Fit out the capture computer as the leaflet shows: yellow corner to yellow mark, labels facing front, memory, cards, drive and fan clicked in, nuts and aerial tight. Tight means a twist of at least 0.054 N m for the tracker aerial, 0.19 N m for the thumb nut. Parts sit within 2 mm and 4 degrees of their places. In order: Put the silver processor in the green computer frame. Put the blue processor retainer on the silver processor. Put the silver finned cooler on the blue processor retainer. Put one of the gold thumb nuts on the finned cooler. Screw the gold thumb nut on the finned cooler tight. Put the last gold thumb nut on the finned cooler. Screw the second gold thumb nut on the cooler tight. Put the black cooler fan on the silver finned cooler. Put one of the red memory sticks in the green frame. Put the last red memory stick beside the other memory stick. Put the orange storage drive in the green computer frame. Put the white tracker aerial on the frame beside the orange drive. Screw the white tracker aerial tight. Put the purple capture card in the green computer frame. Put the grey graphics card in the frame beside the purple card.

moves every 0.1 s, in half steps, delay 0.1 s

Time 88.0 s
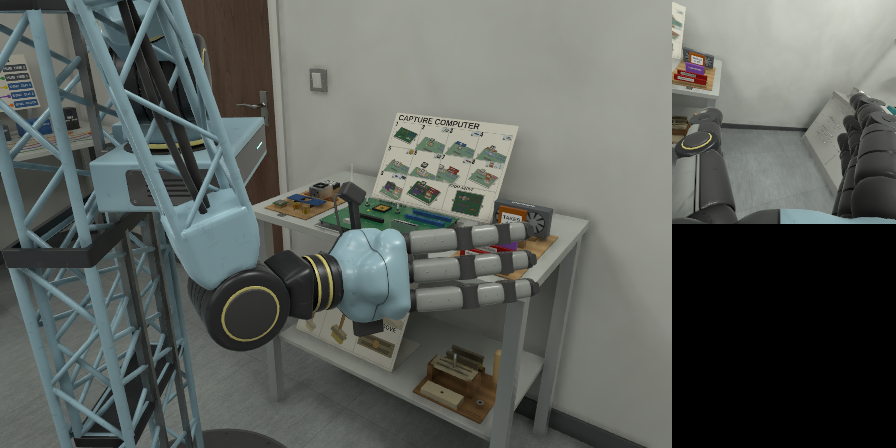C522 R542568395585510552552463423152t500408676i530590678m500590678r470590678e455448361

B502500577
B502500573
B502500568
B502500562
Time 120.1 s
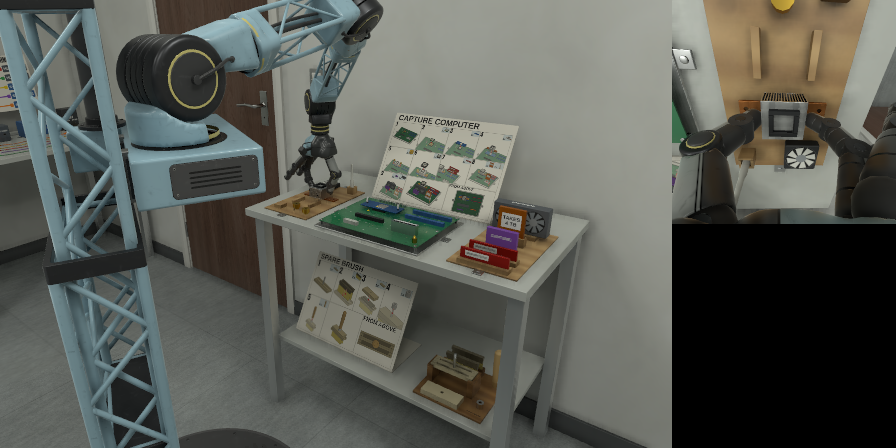C522 R485630658499600502422498562052t500461676i530623658m500536678r470624658e509496564

Ri500492506m500474492
Rt500520495i500492506m500473492r500492506
Rt500519495i500492506r500492506
Ri500492505r500492506
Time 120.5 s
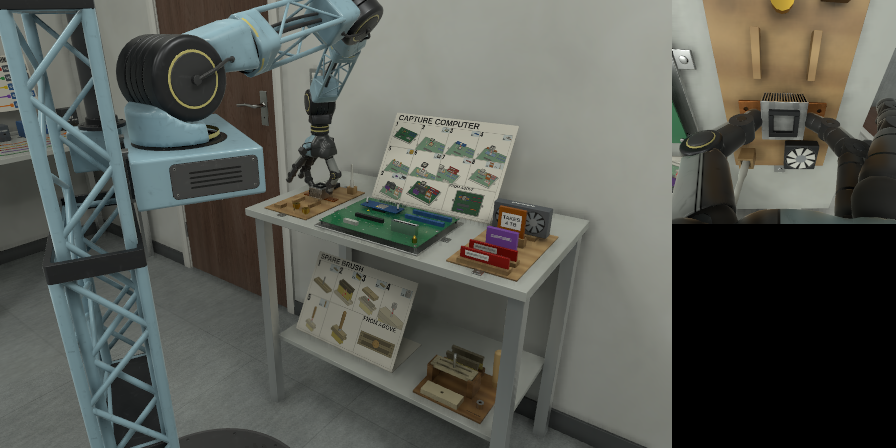C522 R485631658499600502422498562050t500462676i530614666m500535678r470613667e509496564

Ri500492505r500492505
Ri500492505r500496503
R503494499i500492505
R511470491i500492505r500498501
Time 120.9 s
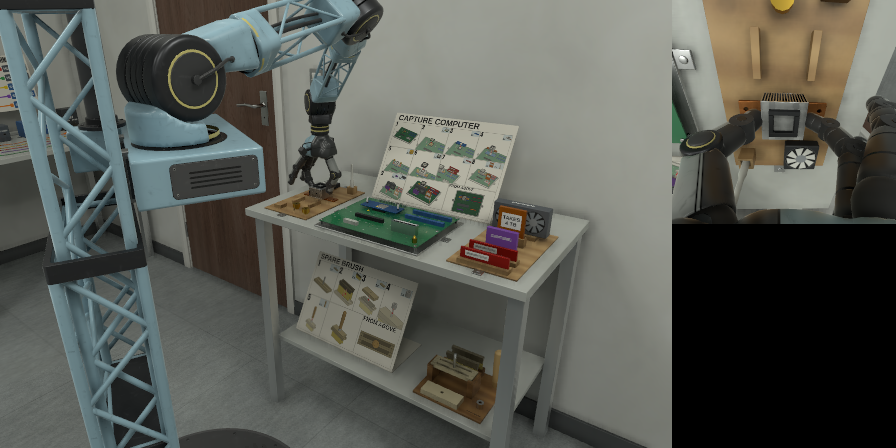C522 R485630658498600502422498562050t500462676i530604672m500535678r470607671e509496563

R526444479i500493503m500472491r500500499
R556434453
R587442428e560444427
R607458413i500497501e569452413
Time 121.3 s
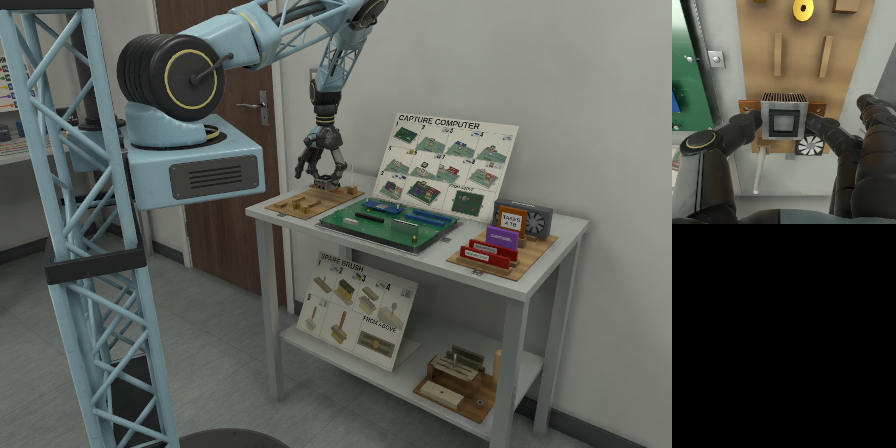C522 R495620650499600502422498562050t500462676i530597675m500535678r470602674e516485554

R611470408e568462411
R606480409
R608486410
R606494411
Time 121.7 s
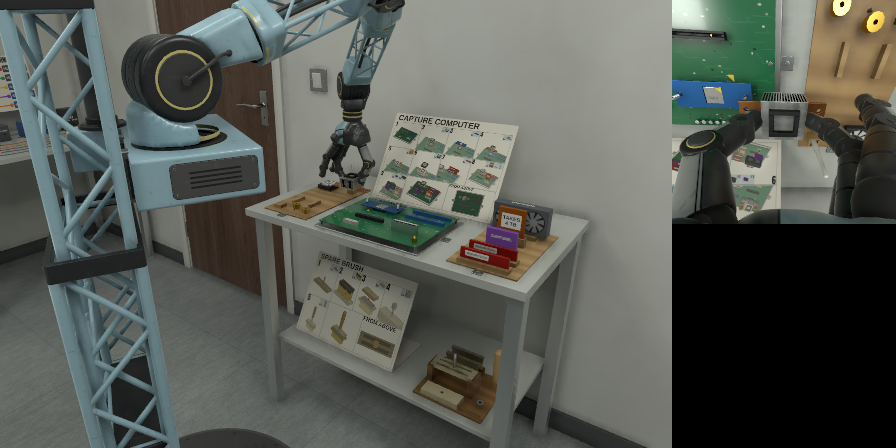C522 R517615632499600502422498562050t500462676i530595676m500535678r470602674e528478536

R600502415e549494422
R581512434
R558522454
R528516478
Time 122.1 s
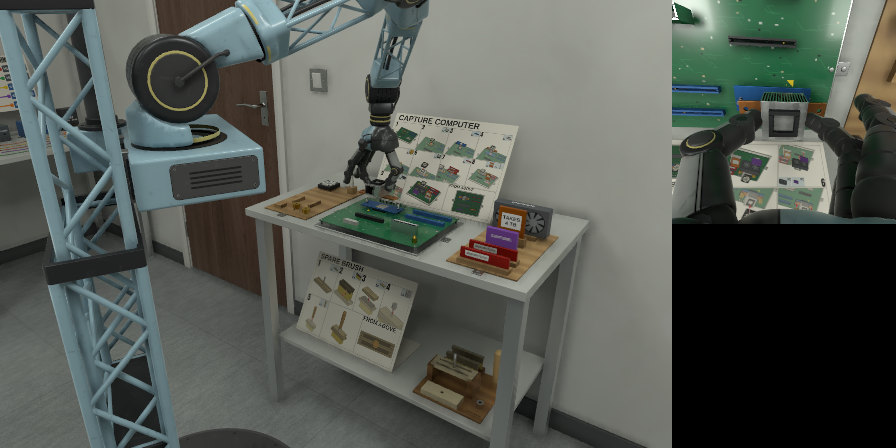C522 R533618617498600502422497562050t500462676i530595676m500535678r470602674e536478524

hold
hold
hold
hold
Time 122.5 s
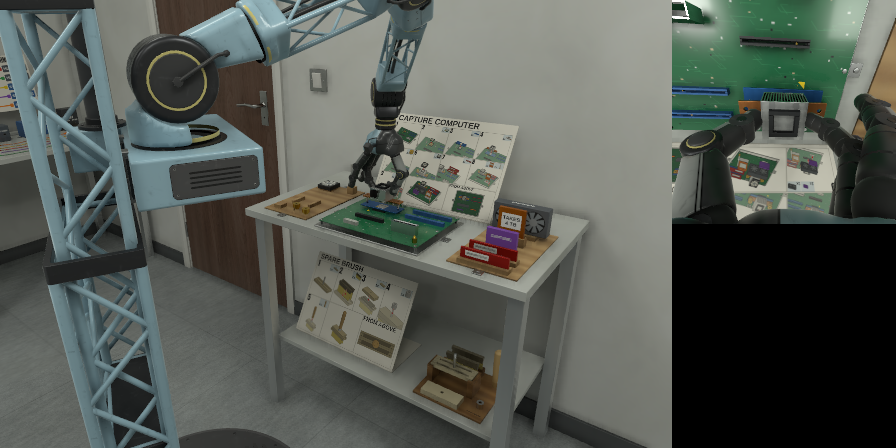C522 R534619616498600502422498562050t500462676i530595676m500535678r470602674e536478523

hold
R498498499
R497498501
hold
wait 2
